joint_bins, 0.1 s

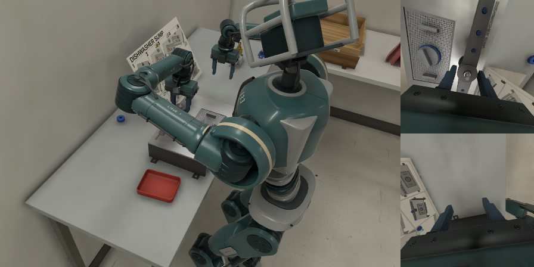R joints 82 75 -80 113 -91 93 -62, 398 -357 131, 0 0 -100, -98 -17 0, 68. L joints 102 5 -102 91 -78 79 4, 407 -53 138, 0 0 -100, 98 18 0, 48. Torso joints 411. Base. Camera -138 725 913, 36 -62 -69, -84 -55 6

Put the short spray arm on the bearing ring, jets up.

128 128 128 128 128 128 128 158 128 128 128 128 128 128 128 123 128 128 128 128
